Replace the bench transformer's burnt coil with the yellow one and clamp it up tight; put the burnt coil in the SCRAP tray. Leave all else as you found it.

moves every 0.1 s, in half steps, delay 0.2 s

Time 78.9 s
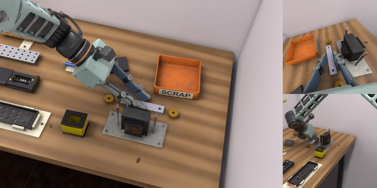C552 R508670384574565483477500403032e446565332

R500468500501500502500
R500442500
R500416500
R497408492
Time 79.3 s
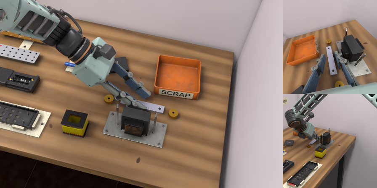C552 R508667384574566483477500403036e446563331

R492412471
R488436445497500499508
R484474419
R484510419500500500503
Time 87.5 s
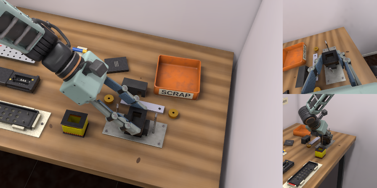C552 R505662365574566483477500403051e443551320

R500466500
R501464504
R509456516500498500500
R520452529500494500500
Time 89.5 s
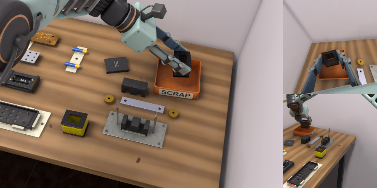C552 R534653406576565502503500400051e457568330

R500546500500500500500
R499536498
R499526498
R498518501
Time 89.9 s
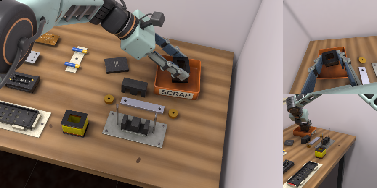C552 R534660406576565502503500400051e457571333

R498510501
hold
hold
R500500500500500500500
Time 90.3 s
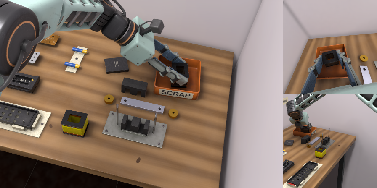C552 R534664406576565502503500400051e457573334

hold
hold
hold
R500500500500500500513
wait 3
R500492500
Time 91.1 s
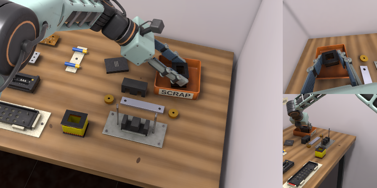C552 R534664406576565502503500400061e457573334

R500470500
R498440501
R498414501501500502500
R489410491501494502500
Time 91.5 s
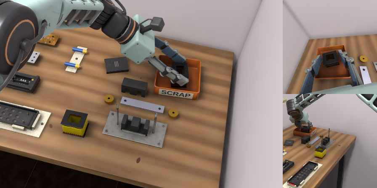C552 R534661406576565502503500400064e457571333

R461432471499480503500
R432460455499468504509
R416482446500462506500
R413496441498458507500
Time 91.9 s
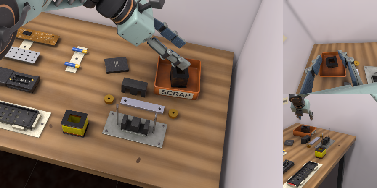C552 R529644403574566508510500401064e454558324

R410502439497458505500
R410502437496458506500
R410502439494456508500
R413502441494452508500
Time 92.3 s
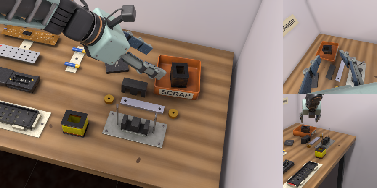C552 R511641391567568530541500409073e445540304

R413502442494446508500
R414502444492440509500
R421504446492438509500
R424510449492438507500
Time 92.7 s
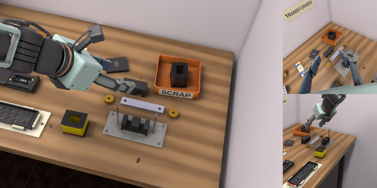C552 R489641376545573551575500434073e435529279

R428520455491440505500
R442534465493448504500
R471546482497470503500
R492544496
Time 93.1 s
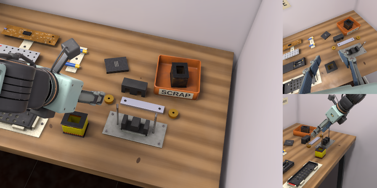C552 R472644365517578561597499474073e431527269

R500526500
hold
hold
hold
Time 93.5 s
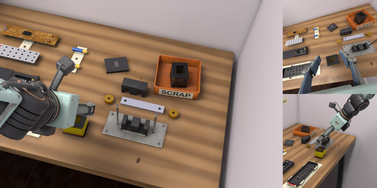C552 R470651364511579561598500482073e434528274

R503518501500500500492
R503536501
R503540501
R503534501
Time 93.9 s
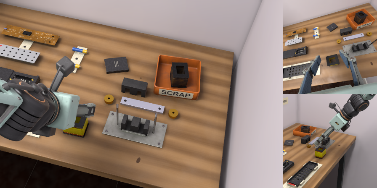C552 R470652364511579561598500482073e435528275

R502530499
R502526499
R500524500
R499522498
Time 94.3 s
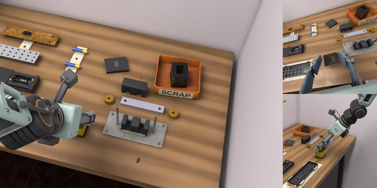C552 R471661364511579561598500482065e440531285

R500512500
hold
R500500500
R500500500499502498479
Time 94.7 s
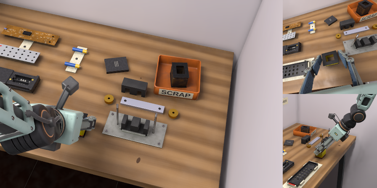C552 R471665364511579561598500482065e441532288

hold
R498500501500500500500
R500500500
hold
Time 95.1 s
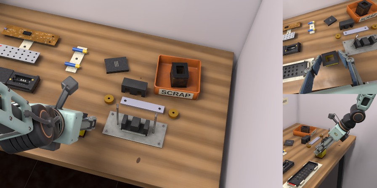C552 R470665364512579560598500481065e440532288

hold
hold
hold
hold
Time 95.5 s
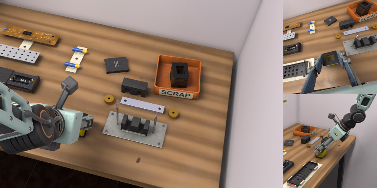C552 R470665364511579561598500482051e441532288

hold
R500476500500500500490
R498454501
R498440501
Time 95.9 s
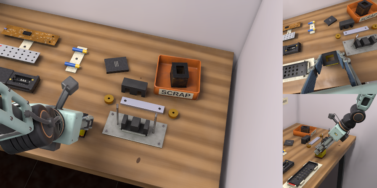C552 R470663364511579560598500482051e440531286

R500440500
R500440500
R508442499501506502500
R522446501502520499500
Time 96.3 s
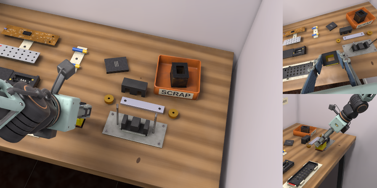C552 R470652364512579561598500482051e436528276

R532450502506532498500
R546464504508544497500
R558486504509556495500
R561496507508562493500
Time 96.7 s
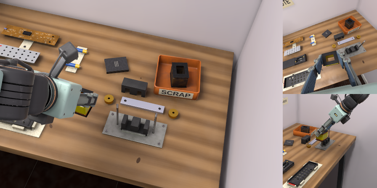C552 R477640364526576560592500460051e429527267

R558500504506562494500
R558500502505562496500
R553502501501562497500
R546500499500562500500e535516562
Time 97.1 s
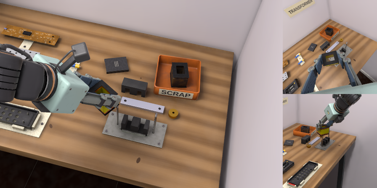C552 R489639365551572547567500426051e431527272

R542500499499562503500
R539500497497562505500
R534502501497560509500
R532502500499560511500
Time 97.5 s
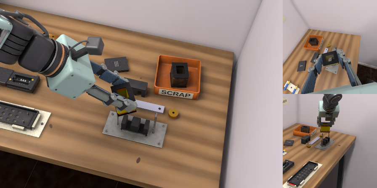C552 R499640365566573518526500403051e439531286

R529508499501558510500
R521538499502540506500
R510568499501518502500
R502566499
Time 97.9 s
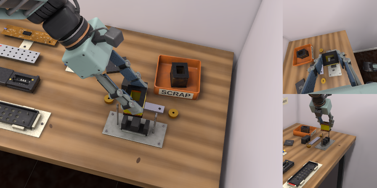C552 R505642365560579489481500402051e447538300

R497544499
R499522498
R500506500500500500500
hold
